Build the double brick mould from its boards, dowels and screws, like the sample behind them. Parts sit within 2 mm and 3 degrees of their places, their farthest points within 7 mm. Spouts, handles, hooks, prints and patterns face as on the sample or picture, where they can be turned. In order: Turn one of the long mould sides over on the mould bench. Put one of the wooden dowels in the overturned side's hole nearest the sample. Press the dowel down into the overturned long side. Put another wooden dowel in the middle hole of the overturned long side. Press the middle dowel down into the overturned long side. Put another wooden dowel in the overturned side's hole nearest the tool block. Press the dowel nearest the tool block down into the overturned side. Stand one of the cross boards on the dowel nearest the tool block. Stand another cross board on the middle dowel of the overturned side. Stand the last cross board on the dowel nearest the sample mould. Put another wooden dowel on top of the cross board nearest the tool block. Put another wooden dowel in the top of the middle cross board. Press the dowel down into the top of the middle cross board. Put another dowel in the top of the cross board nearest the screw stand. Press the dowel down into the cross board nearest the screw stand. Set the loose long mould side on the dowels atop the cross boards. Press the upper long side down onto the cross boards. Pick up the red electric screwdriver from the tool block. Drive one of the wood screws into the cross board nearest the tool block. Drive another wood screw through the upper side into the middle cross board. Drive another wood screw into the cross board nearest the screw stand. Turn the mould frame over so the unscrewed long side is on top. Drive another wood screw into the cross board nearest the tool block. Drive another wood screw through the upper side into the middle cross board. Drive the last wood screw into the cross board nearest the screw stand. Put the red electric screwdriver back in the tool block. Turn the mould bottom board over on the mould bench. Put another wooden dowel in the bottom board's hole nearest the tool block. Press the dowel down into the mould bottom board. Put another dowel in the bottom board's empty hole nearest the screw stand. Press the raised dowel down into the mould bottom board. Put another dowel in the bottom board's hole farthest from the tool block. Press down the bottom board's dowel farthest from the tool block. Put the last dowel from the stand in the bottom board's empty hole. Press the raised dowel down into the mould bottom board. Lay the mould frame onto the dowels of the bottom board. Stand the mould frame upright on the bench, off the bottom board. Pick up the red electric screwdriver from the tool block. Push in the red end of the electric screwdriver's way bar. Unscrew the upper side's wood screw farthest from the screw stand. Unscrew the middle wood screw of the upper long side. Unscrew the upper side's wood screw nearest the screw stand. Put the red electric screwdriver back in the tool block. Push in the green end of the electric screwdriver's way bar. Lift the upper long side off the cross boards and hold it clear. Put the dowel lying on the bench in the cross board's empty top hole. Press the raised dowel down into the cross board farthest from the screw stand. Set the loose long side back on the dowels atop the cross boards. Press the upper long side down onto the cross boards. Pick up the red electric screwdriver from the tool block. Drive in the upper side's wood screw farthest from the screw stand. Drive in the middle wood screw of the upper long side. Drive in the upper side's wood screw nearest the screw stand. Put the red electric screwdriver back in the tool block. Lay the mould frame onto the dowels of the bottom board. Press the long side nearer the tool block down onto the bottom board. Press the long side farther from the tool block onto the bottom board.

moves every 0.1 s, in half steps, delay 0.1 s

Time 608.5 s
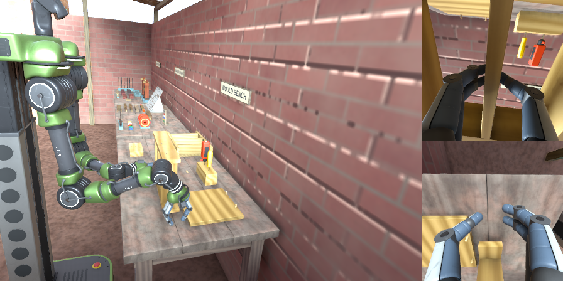C519 R476666483499600503409500458034t500474645i512525647m488525647e378639476 L450647561597502523477500597012t500514644i512486646m488486646e330640581

hold
hold
hold
hold
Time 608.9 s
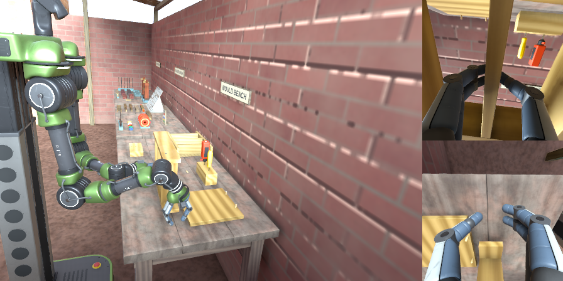C519 R476666483499600503409500458034t500474645i512525647m488525647e378639476 L450647561597502523477500597012t500514644i512486646m488486646e330640581

hold
hold
hold
hold
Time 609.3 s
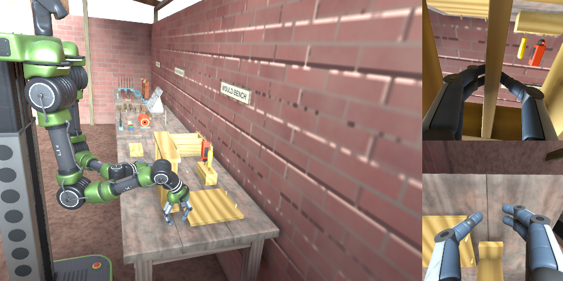C519 R476666483499600503409500458034t500474645i512525647m488525647e378639476 L450647561597502523477500597012t500514644i512486646m488486646e330640581

hold
hold
hold
hold
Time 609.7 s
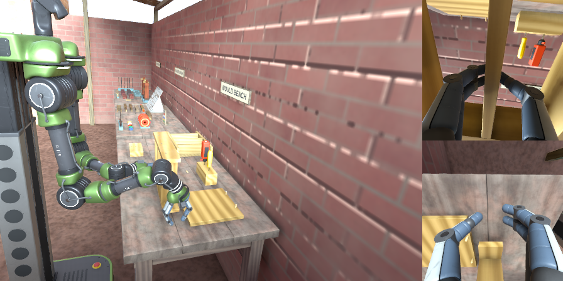C519 R476666483499600503409500458034t500474645i512525647m488525647e378639476 L450647561597502523477500597012t500514644i512486646m488486646e330640581

hold
L498506500500498500500
L500520500498496502500
L500530498498494502500
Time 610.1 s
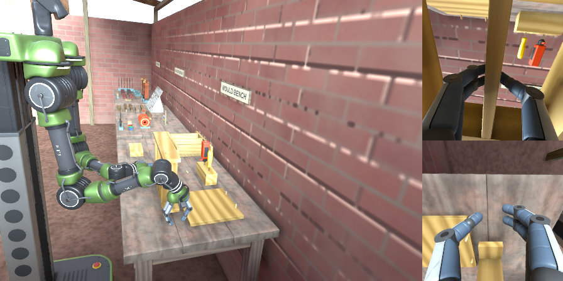C519 R476666483499600503409500458034t500474645i512525647m488525647e378639476 L450647561597502524476500597012t500515644i512486646m488486646e330640581

L500530498
L498526500500496500500
L498520500
hold
